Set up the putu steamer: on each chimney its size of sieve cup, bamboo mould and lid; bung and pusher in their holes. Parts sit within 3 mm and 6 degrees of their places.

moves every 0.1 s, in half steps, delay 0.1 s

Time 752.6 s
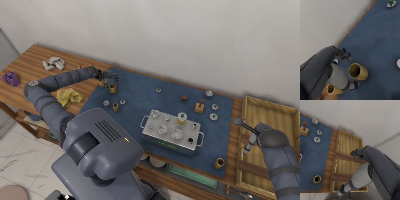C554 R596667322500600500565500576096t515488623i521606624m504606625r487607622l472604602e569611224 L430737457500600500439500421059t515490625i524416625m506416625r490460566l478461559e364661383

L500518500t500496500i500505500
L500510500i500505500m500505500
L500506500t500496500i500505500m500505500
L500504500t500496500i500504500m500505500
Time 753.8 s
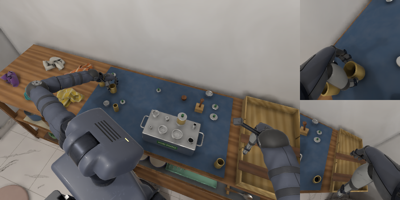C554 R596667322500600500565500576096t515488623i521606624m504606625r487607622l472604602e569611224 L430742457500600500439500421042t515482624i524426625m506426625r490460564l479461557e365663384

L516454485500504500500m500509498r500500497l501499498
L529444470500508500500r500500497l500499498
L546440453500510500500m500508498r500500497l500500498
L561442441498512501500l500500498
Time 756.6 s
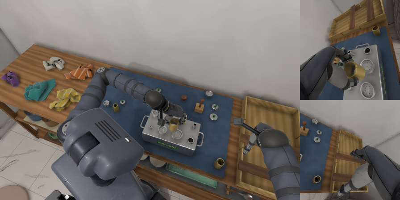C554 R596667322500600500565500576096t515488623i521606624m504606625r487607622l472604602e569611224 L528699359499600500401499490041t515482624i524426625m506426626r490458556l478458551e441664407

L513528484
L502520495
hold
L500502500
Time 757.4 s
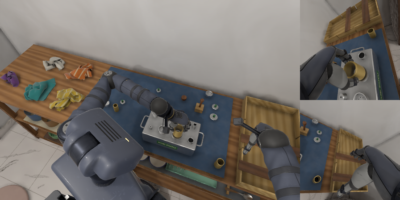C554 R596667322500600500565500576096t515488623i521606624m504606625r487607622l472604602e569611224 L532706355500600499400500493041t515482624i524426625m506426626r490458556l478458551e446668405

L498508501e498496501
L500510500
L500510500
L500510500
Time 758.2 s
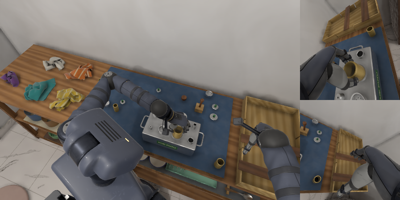C554 R596667322500600500565500576096t515488623i521606624m504606625r487607622l472604602e569611224 L532710355500600499400500493041t515482624i524426625m506426626r490458556l478458551e446670405

hold
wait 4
L498502501
hold
L500502500
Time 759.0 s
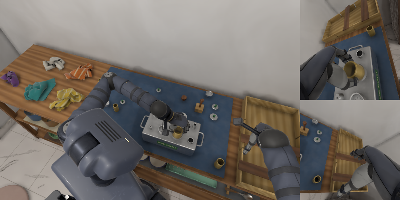C554 R596667322500600500565500576096t515488623i521606624m504606625r487607622l472604602e569611224 L532711355500600499400500493041t515482624i524426625m506426625r490458556l478458551e446670405

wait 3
Rr500498500
Ri501500500m501500500r500475500l501490505
Ri502500500m502500500r501445484l504460505
Rr502441459l507438484
Ri502500500r502461446l506448457
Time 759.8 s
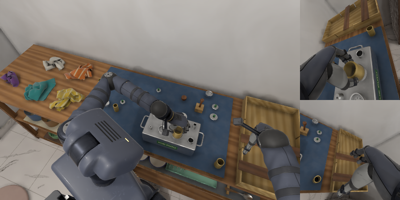C554 R596667322500600500565500576096t515488623i522605624m505606625r488579621l473590608e569611224 L532711355500600499400500493041t515482624i524427625m506426625r490458556l478458551e446671405

Rr502487462l503475456
Rl500497472
Rr500500495l500500493
Rr500500498l501500498 Lt500490498i500505499m500506498r500499500
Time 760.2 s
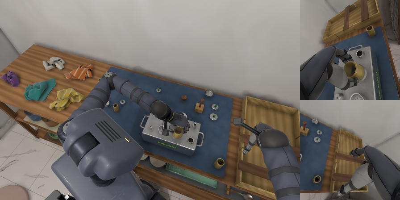C554 R596667322500600500565500576096t515488623i524605624m506606625r490540568l478538564e569611224 L532711355500600499400500493041t515482624i524427625m506426625r490458556l478458551e446671405

Rl501500498 Lt500497500i500502500m500502500r500499500
Rl501500498 L500500500t500501500i500499500m500499500r500501500
L500498500t500502500i500497500m500497500r500501500
Rl500501499 L500494500t500503500i500496500m500496500
L500482500t500504500i500495500m500495500
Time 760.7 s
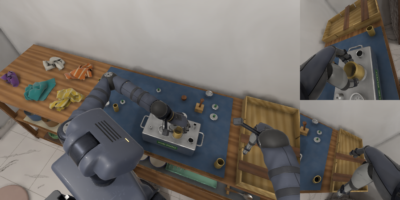C554 R596667322500600500565500576096t515488623i524605624m506606625r490540566l479538560e569611224 L532711355500600499400500493045t515485624i524425625m506425625r490458556l478458551e446670405

L500466500t500506500i500492500m500492500r500502503l500501501
L500444500t500504500m500494500r500501506l501502505
L496432506r500501505l500501504
L480434533501492502500r500500503l501501506
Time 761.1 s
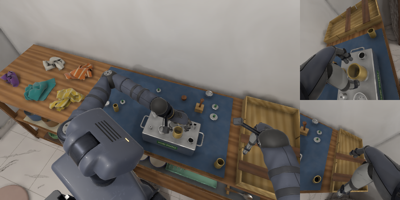C554 R596667322500600500565500576096t515488623i524605624m506606625r490540566l479539559e569611224 L532704355500600499400500492058t515490624i524417625m506417625r490460559l478460552e447667406

L464446563501484502500r500500502
L454460581500478500500r500500502l501501504e425474515
L449472587500474500500r500500502l500500502
L448478590500472500500r500500502
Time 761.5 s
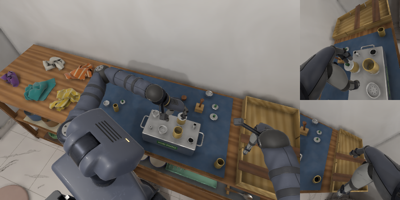C554 R596667322500600500565500576096t515488623i524605624m506606625r490540566l479539559e569611224 L526692367500600500402500482059t515491624i524416625m506416625r490460563l479461558e436660408

L448480590500470500500r500500502
L448484590502466499500
L448486590503466501500
L449488592501466502500
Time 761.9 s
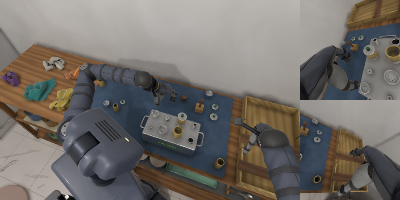C554 R596667322500600500565500576096t515488623i524605624m506606625r490540566l479539559e569611224 L514687387500600500409500460059t515491624i524416625m506416625r490460565l479461559e420659409

L449490592500466500500
L448494590500468500500e447496490
L448496590501470502500e453494490
L452500584501474502500e458500490
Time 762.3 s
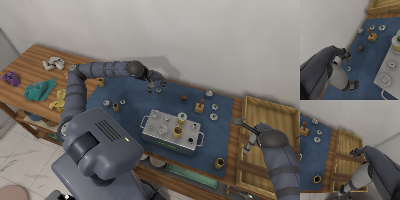C554 R596667322500600500565500576096t515488623i524605624m506606625r490540566l479539559e569611224 L503685407500600500422500438059t515491624i524416625m506416625r490460566l479461559e407658407

L457506574502480499500e460504489
L465514560502486499500
L474518544501490502500
L488518524501494502500
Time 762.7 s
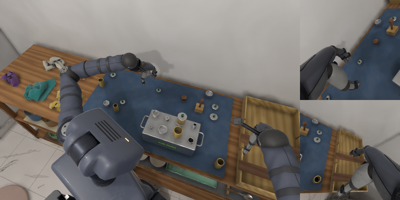C554 R596667322500600500565500576096t515488623i524605624m506606625r490540566l479539559e569611224 L493686423500600500432500426059t515491624i524416625m506416625r490460566l479461559e398659405

L496514508
L500508500
hold
hold
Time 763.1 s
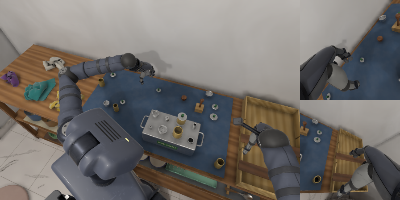C554 R596667322500600500565500576096t515488623i524605624m506606625r490540566l479539559e569611224 L492689426499600500434500425059t515491624i524416625m506416625r490460566l479461559e397660405

hold
hold
L502500499
hold
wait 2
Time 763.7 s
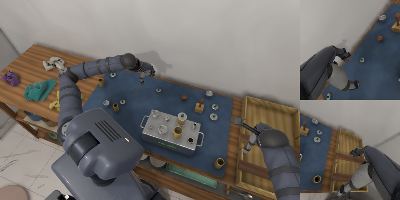C554 R596667322500600500565500576096t515488623i524605624m506606625r490540566l479539559e569611224 L492690426499600500434500425059t515491624i524416625m506416625r490460566l479461559e397660405

hold
R505496496502502499500
R512490491504502500500
R520486486506504500500
R529482481510506498500
R535478474513508500500
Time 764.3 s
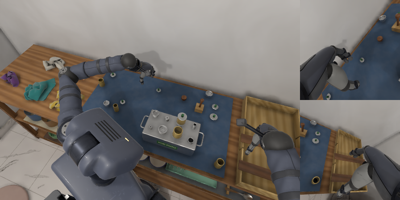C554 R599665321500600503567498575096t515488623i524605624m506606625r490540566l479539559e569613221 L492690426499600500434500425059t515491624i524416625m506416625r490460566l479461559e397660405

R539476468515508501500
R546476464519510499500
R549476460521510499500
R550480458522510500500
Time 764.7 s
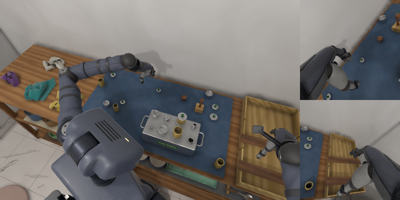C554 R608660315501599515571489569096t515488623i524605624m506606625r490540566l479539559e569621212 L492690426499600500434500425059t515491624i524416625m506416625r490460566l479461559e397660405

R552486457522510502500
R555492458523510504500
R554500463524510506500
R555510469524508506500e511592483
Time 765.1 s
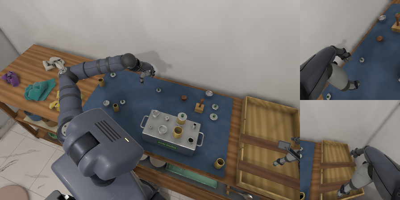C554 R619656306501595532577479561096t515488623i524605624m506606625r490540566l479539559e571638203 L492690426499600500434500425059t515491624i524416625m506416625r490460566l479461559e397660405

R554524478524508508500e516602496
R552538489523508511500e519606512
R551552504518506515500e521602528
R549568522515504518500e525602548
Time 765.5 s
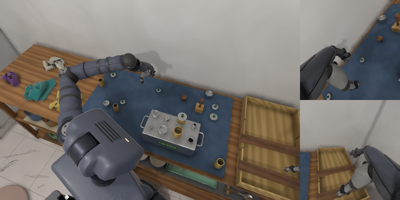C554 R631661302497587549582474551096t515488623i524605624m506606625r490540566l479539559e575660203 L492689426499600500434500425059t515491624i524416625m506416625r490460566l479461559e397660405

R541578547511502519500e527596567 L500500500
R530588570505500519500e526586582
R516588594501496519500
R499582616496490518500
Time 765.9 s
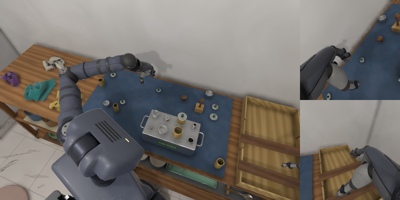C554 R639677311486581556586482548096t515488623i524605624m506606625r490540566l479539559e580681217 L492689426499600500434500425059t515491624i524416625m506416625r490460566l479461559e397660405

R481570631493486515500
R464554644489484511500
R449538649487482505500
R438520647485480499500
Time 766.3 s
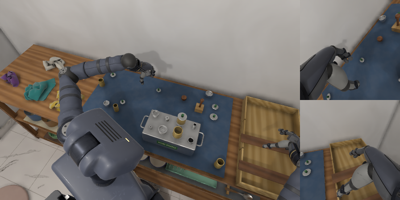C554 R635693339470581550581495558096t515488623i524605624m506606625r490540566l479539559e585690243 L492689426499600500434500425059t515491624i524416625m506416625r490460566l479461559e397660405

R429506642483480494500
R424494633483480489500e492468616
R423486621482480485500e486458606
R428480604480484482500e482452601
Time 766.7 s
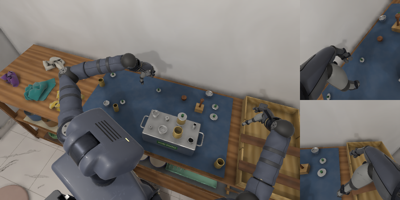C554 R620696370466588534571501570096t515488623i524605624m506606625r490540566l479539559e585686271 L492689426499600500434500425059t515491624i524416625m506416625r490460566l479461559e397660405

R433476589480486480500e478448589
R441474576481488477500
R453474562482492475500
R463474550483496477500
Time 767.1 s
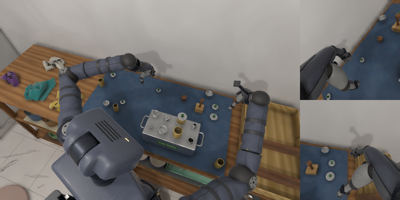C554 R606691390476596516563503578096t515488623i524605624m506606625r490540566l479539559e580675292 L492690426499600500434500425059t515491624i524416625m506416625r490460566l479461559e397660405

R469474537485498478500e476454545
R476476528488498479500
R486478520489500483500
R490484514493500488500
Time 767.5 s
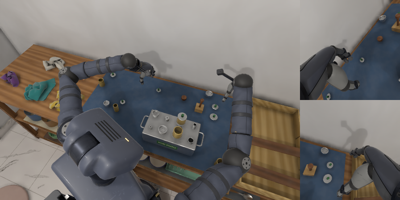C554 R600686399493600504561501579096t515488623i524605624m506606625r490540566l479539559e575666303 L492689426499600500434500425059t515491624i524416625m506416625r490460566l479461559e397660405

R493490509496500491500
hold
R500498500
hold
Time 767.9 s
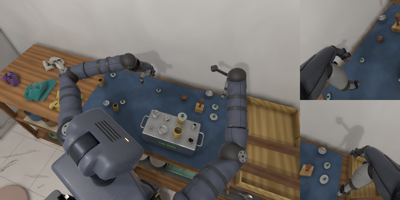C554 R598684401500600500561500579096t515488623i524605624m506606625r490540566l479539559e572662306 L492689426499600500434500425059t515491624i524416625m506416625r490460566l479461559e397660405

hold
Rt500501500i500499500m500499500
R499508498t500509501i500488501m500491500 L500500500
R499520498t500512501i500485501m500488500
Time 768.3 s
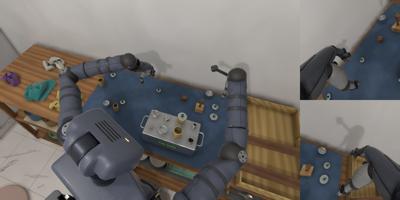C554 R598684401500600500561500579096t515488623i524604625m506606625r490540566l479539559e572662306 L492689426499600500434500425059t515491624i524416625m506416625r490460566l479461559e397660405

R500542500t500514501i500487500m500488500
R500560500t500511500i500488500m500488500
R500580500t500511500i500488500m500488500
R500590500t500513500i500487500m500488500
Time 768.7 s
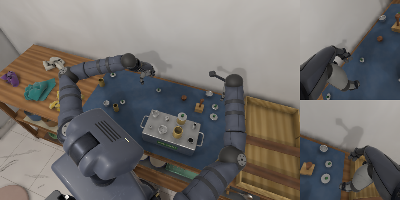C554 R598694400500600500561500579068t515505624i524586625m506590625r490540566l479539559e573668305 L492689426499600500434500425059t515491624i524416625m506416625r490460566l479461559e397660405

R499594498t500513500i500488500m500488500e501546487
R501594497t500511500i500489500m500488500e500542487
R501594497t500510500i500495500m500488500e495546491
R500594500t500508500i500496500m501495500e492544495
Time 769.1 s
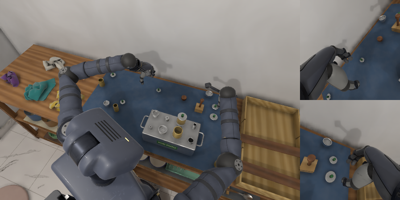C554 R599715400500600500561500579039t515519624i524571625m506574625r490540566l479539559e573678302 L492689426499600500434500425059t515491624i524416625m506416625r490460566l479461559e397660405

R498588501t500503500m501496500
R500578500t500499500i500499500m500499500
R499564498t500504499i499496499m500495499r500500499l500500499
R499550498t500501500i500499500m500499500r500501500l500499500
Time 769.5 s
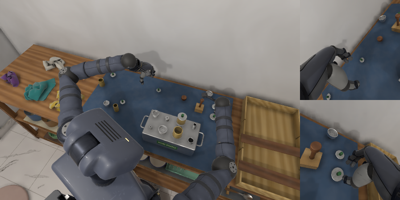C554 R599733400500600500561500579031t515523624i524569625m506569625r490540566l479539559e570687301 L492689426499600500434500425059t515491624i524416625m506416625r490460566l479461559e397660405

R500534500t500505499i500498499m500498499r500500499
R500520500t500499500i500502500m500501500r500500501l500500501
hold
hold
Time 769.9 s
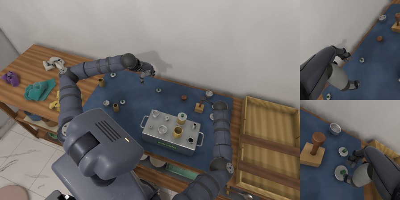C554 R598740400500600500561500579026t515526624i524567625m506567625r490540566l479539560e569690301 L492689426499600500434500425059t515491624i524416625m506416625r490460566l479461559e397660405

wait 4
R502500499
hold
hold
hold
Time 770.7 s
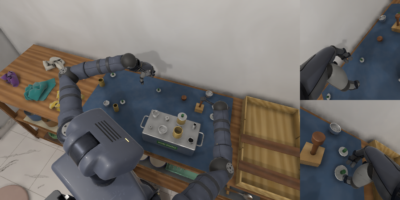C554 R599740400500600500561500579028t515525624i523568625m506568625r490540566l478539560e569690301 L492689426499600500434500425059t515491624i524416625m506416625r490460566l479461559e397660405

R499508498
R499516498t500503500i500498500m500498500
R499524498i500500501m500499500r500500499l500500499
R500526500t500507499i500498500m500497499r500500497l501500497
R500522500t500503500i500496500m500496500r500500499l501500500
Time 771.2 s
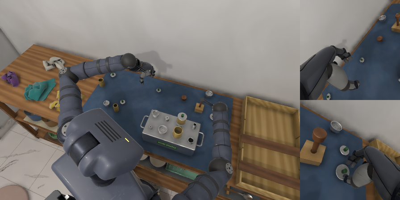C554 R599743400500600500561500579025t515527624i523568625m506567625r490540566l478539560e568692301 L492689426499600500434500425059t515491624i524416625m506416625r490460566l479461559e397660405

R500516500t500503501i500495500r500500501
Ri500496500m500497501
R500504500t500503500i500495500m500496500
R500502500t500505500i500495500m500496500
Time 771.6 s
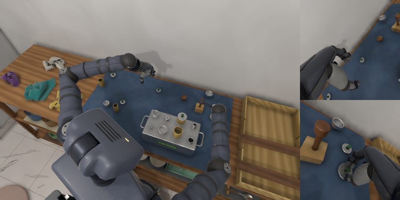C554 R599747400500600500561500579018t515531625i523563625m506563625r490540566l479539560e567693302 L492689426499600500434500425059t515491624i524416625m506416625r490460566l479461559e397660405

R499504498t500505500i500495500m500495500
Rt500504500i500495500m500496500
Rt500503500i500495500m499500500
Rt500503499i500499499m500499499
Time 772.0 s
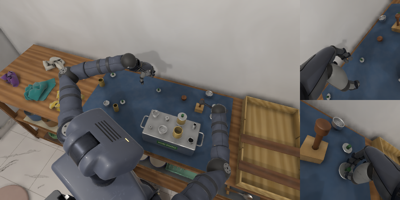C554 R599748400500600500561500579009t515535625i524558626m506559626r490540566l479539560e567693302 L492689426499600500434500425059t515491624i524416625m506416625r490460566l479461559e397660405

Rt500508498i499498499m500497499r500500498l500500499
R500498500t501509497i499498498m500495498r500500497l500500497
R500486500i499497499
R497470499i499496498r500500497l501500497
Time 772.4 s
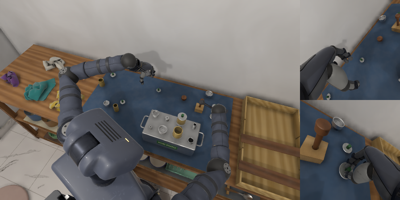C554 R599747400500600500561500579007t515536625i523557625m506559625r490540565l479539559e567693302 L492689426499600500434500425059t515491624i524416625m506416625r490460566l479461559e397660405

R491450493500496500500t500508498m500495498r500500497l501500498
R480438486500490500500r500500497l501500498e529480474
R466428477500486500500i500496499r500500497l500500498
R451424467498482501500t500510497m500495498r500500497l500500498
